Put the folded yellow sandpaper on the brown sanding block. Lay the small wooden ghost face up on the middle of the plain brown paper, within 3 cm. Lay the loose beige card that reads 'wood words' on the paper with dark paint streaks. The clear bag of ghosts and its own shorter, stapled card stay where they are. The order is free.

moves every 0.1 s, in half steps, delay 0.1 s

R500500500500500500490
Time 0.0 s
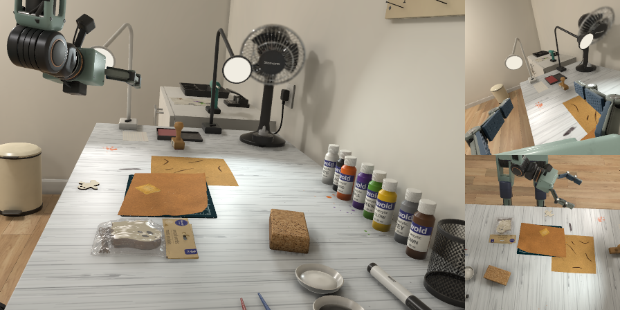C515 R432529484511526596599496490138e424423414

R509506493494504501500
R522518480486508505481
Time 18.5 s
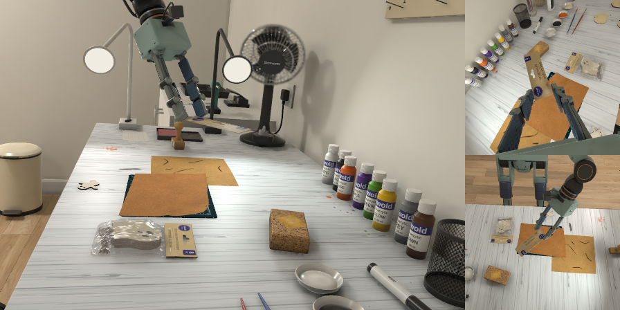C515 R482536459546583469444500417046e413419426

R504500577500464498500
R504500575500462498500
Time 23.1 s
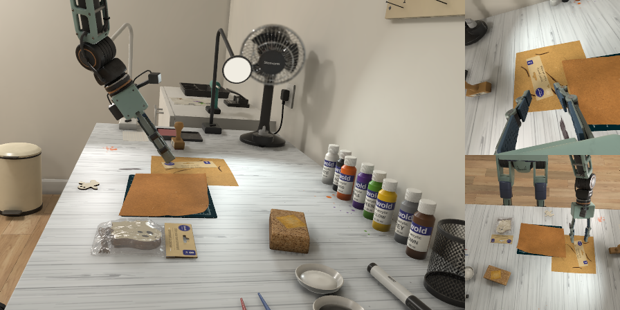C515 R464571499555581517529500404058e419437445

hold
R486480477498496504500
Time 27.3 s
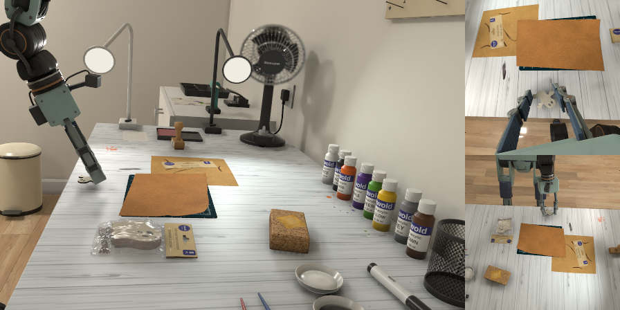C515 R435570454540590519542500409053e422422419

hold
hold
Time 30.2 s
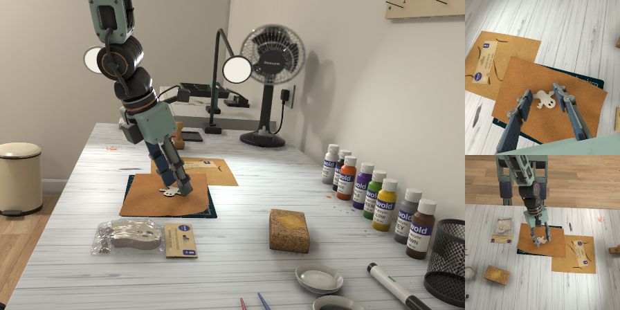C515 R477574455535589530565500424053e435431403

hold
hold
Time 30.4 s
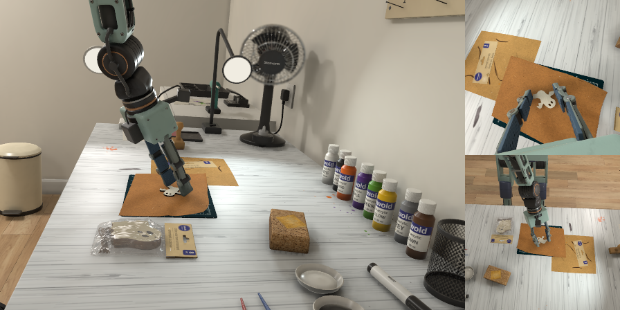C515 R477574455535589529565500424053e435431403

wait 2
R500498500
R500498500500500500516
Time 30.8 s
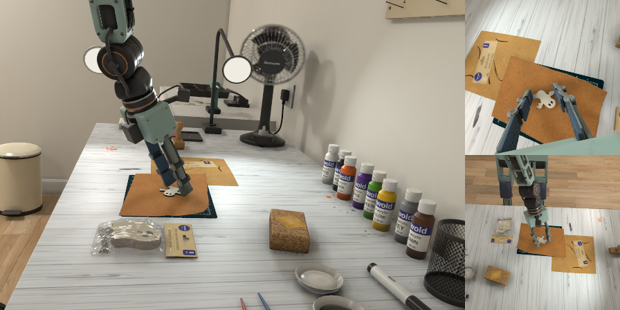C515 R477574455535589529565500424053e435431403

R500498500
hold
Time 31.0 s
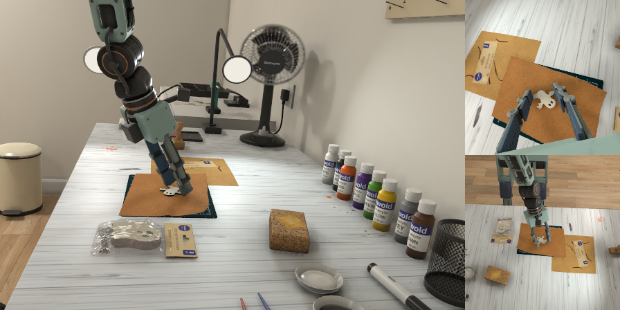C515 R477574455535589529565500424058e434431403

hold
R500498500
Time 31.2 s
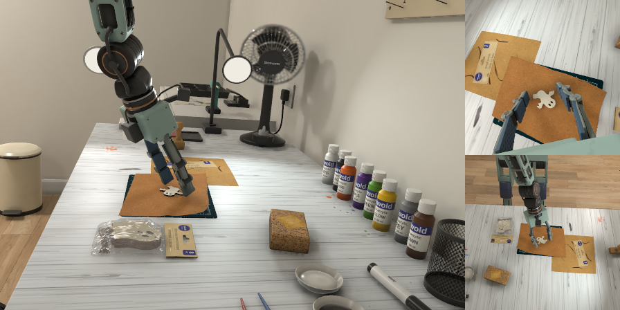C515 R477574455535589529565500424069e434431403

R500486500
R498472500
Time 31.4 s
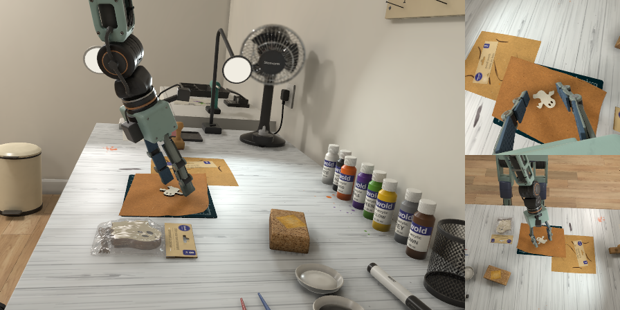C515 R477574455535589529565500424069e433430403

R492454495
R487438489500500500516
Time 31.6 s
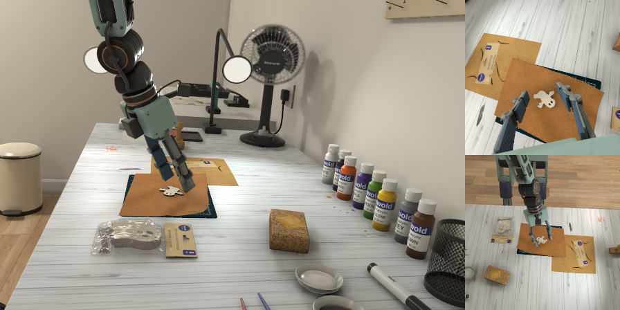C515 R476568454535589529565500424069e430426403

R478428478
R466426471500500500521
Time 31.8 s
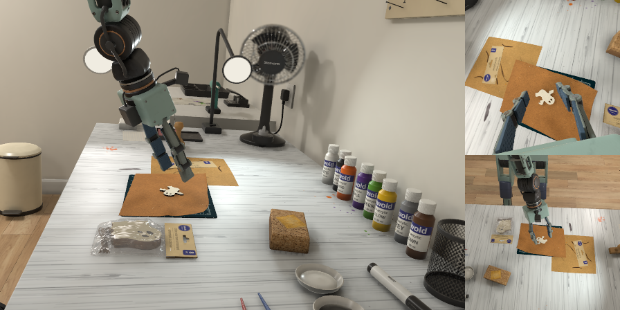C515 R475562453535589529565500424072e423419401

R462432469
R466442471
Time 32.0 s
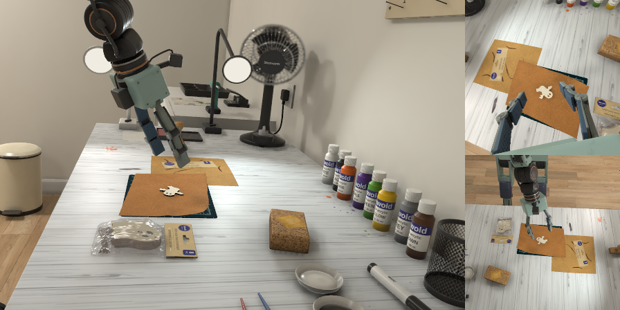C515 R470552449535589529565500424090e415413398

R476462478
R485482485
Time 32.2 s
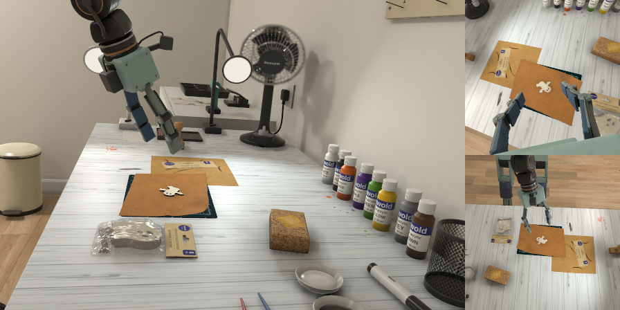C515 R467548447535589529565500424090e409409396

R493492493
hold
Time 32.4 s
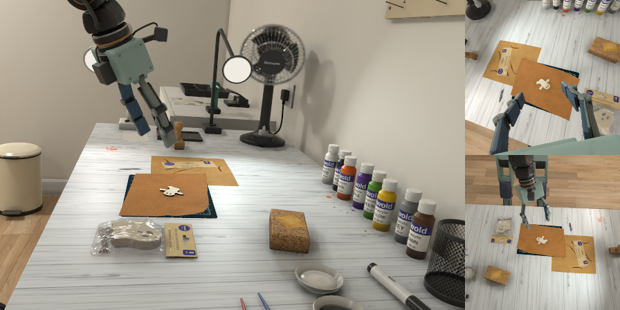C515 R466546445535589530565500424090e407408395

hold
hold
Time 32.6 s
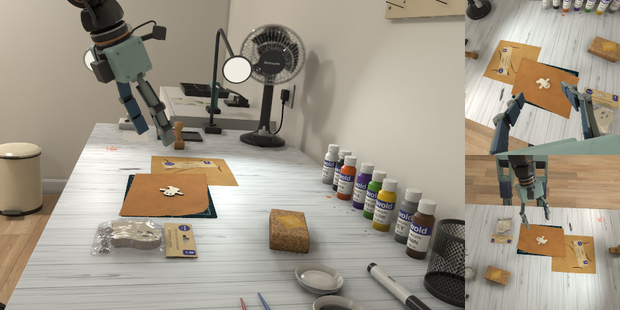C515 R466546445535589529565500424090e407408396

hold
hold
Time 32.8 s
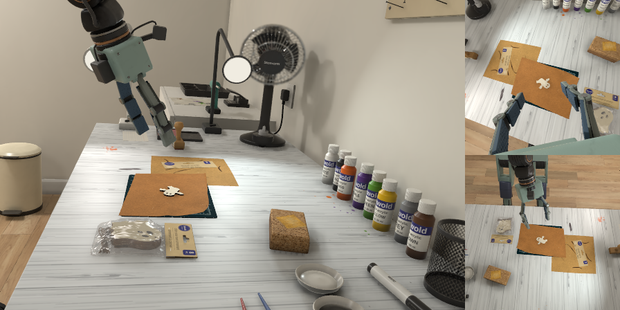C515 R466546445535589529565500424090e407408396

hold
hold
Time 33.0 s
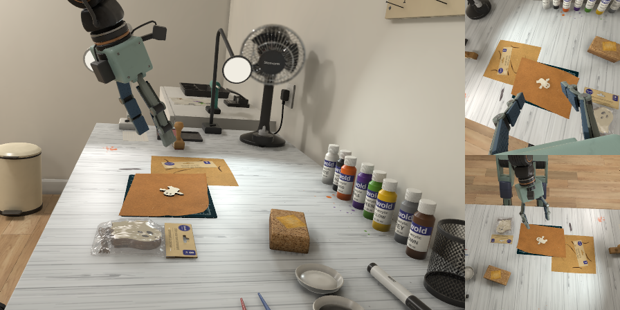C515 R466546445535589529565500424090e407408396

hold
hold
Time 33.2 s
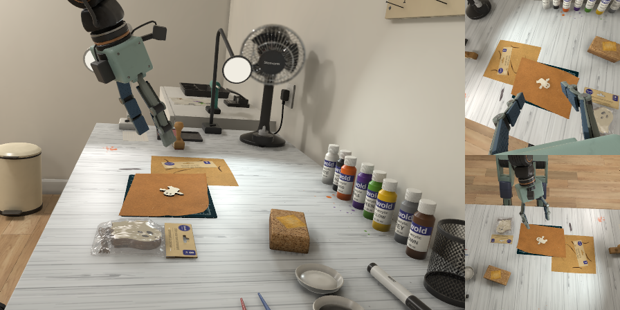C515 R466546445535589529565500424090e407408396

done
